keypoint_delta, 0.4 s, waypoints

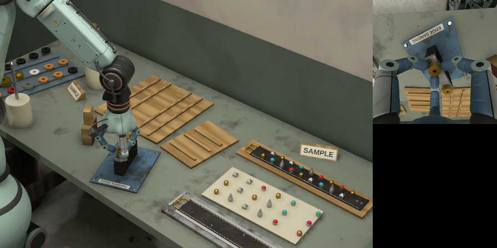R -155 1054 1332, -1 100 0, -29 -1 96, 25, tips 0 -21 132, 18 10 132, -18 10 132. Base. Camera 1133, 1 58 81, 100 -2 0

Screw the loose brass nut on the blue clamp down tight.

R500500500499500507501500494t500502500i497498500m503498501 B500500500
